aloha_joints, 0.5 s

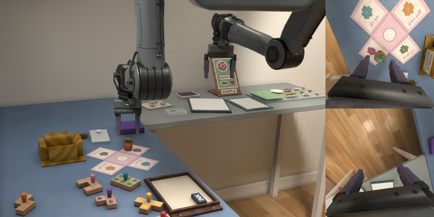R joints 23 -7 -21 81 8 -106 15, 531 -64 236, 0 0 -100, 0 100 0, 94. L joints -16 -3 10 102 4 -86 -14, 327 299 73, 0 0 -100, 0 100 0, 56. Torso joints 712. Base. Camera -984 275 561, 95 -7 -29, -7 -100 2
[-0.280, -0.053, 0.166, 1.781, 0.062, -1.501, -0.240, 0.60, 0.406, -0.126, -0.374, 1.419, 0.136, -1.844, 0.261, 1.00, 0.712, 0.000, 0.000, 0.000]

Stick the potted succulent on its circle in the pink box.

[-0.279, -0.047, 0.157, 1.740, 0.065, -1.456, -0.233, 0.56, 0.407, -0.126, -0.374, 1.419, 0.136, -1.844, 0.261, 1.00, 0.711, 0.000, 0.000, 0.000]
